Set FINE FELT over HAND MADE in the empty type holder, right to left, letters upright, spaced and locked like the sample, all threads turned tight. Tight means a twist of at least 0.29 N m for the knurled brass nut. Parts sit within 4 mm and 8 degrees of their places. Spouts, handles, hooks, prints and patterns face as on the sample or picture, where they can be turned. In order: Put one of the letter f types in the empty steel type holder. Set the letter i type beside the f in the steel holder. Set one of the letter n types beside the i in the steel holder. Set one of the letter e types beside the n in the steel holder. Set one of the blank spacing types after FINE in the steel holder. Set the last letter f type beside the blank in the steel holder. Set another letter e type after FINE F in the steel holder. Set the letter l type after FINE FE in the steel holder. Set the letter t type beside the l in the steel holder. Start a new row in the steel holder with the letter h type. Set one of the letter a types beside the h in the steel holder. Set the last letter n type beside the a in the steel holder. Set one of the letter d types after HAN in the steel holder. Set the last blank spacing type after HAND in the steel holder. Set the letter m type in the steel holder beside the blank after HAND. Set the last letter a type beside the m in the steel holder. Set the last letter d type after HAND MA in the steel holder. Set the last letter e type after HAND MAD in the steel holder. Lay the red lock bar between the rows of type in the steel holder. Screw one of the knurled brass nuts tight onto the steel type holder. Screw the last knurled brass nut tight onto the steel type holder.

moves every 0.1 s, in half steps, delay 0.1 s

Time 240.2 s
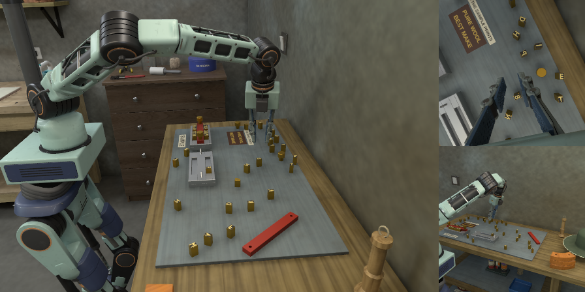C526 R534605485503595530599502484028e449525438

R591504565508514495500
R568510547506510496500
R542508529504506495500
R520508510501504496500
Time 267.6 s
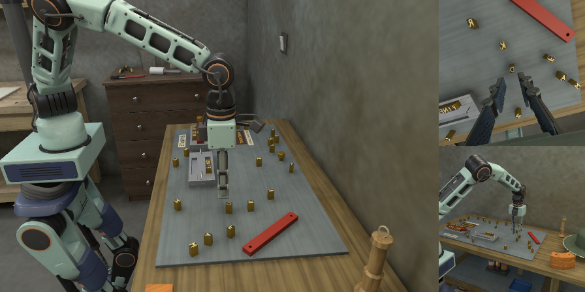C526 R499607408499600501482501402028e421503426

R523508400500588500500
R518514424500568500500
R511514455498542499500
R505512481496520499500
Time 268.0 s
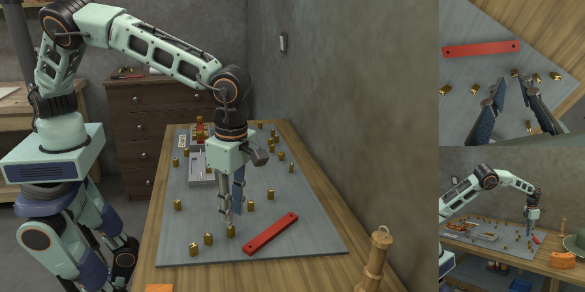C526 R503609391499600502437501423028e426511422

R501508496
hold
hold
hold
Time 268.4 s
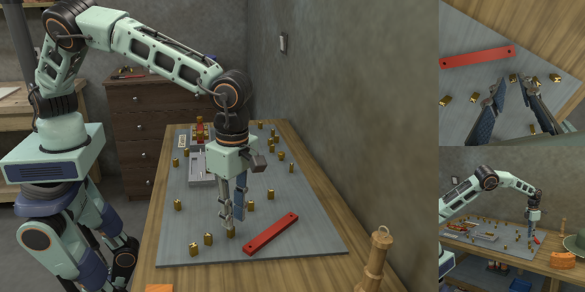C526 R503611390499600500433500426028e427512421

R500510500500500500500
R501520498500502500500
R501524498
R500522500
R498518499
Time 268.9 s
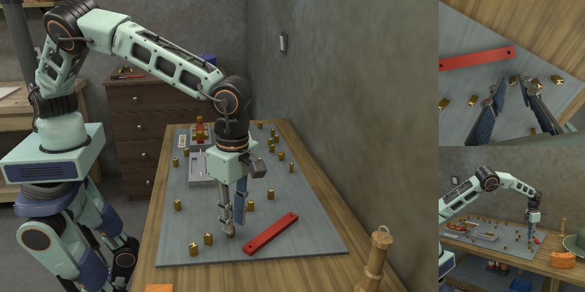C526 R503614390499600500432500426028e427513421

R500514500
hold
R500502500
hold
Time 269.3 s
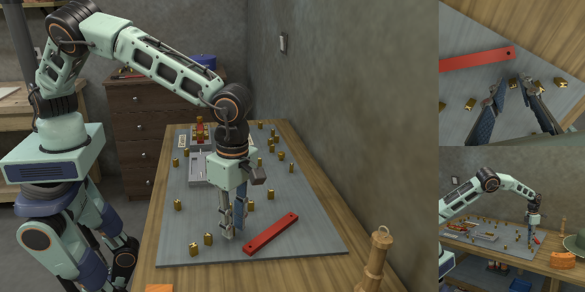C526 R503617390499600500432500426028e428514420

hold
R500500500500500500481
hold
hold
hold
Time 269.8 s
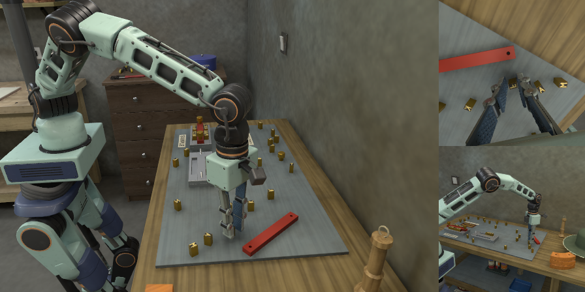C526 R503617390499600500432500426016e428514420

hold
hold
R499492502
R499476502
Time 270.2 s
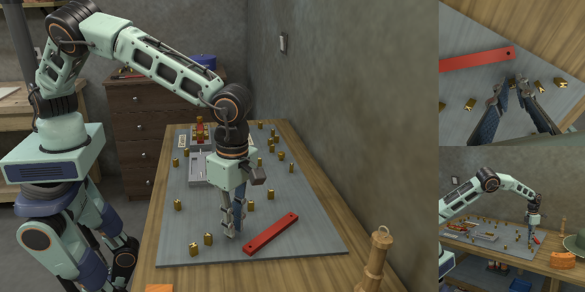C526 R503617390499600500432500426015e428514421

R496460516500488500500
R491446540500466500504
R484446569499442502500
R477460598501418503500e464454521
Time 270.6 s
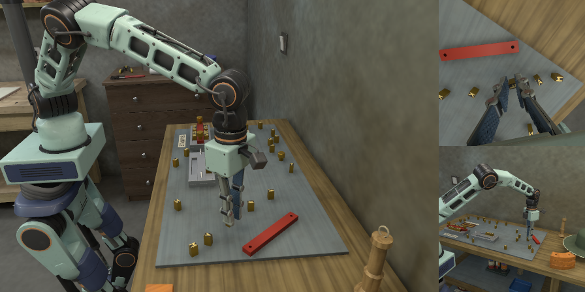C526 R502609394500600500442500419015e425509423

R474478614502404501500e463458518
R471490622502396501500e467464519
R472498624502396501500e476472519
R475500623501396503500e483478517
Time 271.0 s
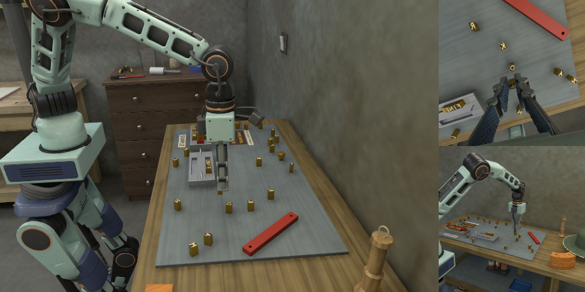C526 R496603421500600500518500402015e416497430

R473500620501396503500e489484513
R473500622502394501500e491490512
R473500622502396501500e496494509
R473502622502398501500e506500507
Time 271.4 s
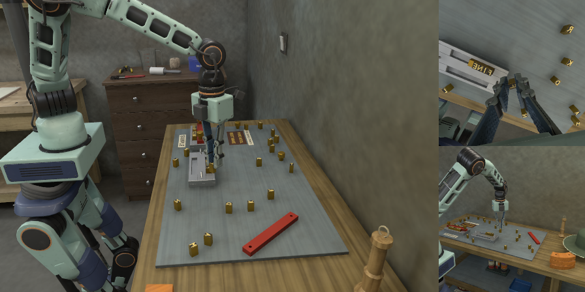C526 R491603448500600499583500445015e414494433

R477506607502410501500e514506503
R481512578502432501500
R488512549502458501500
R496510522502482501500
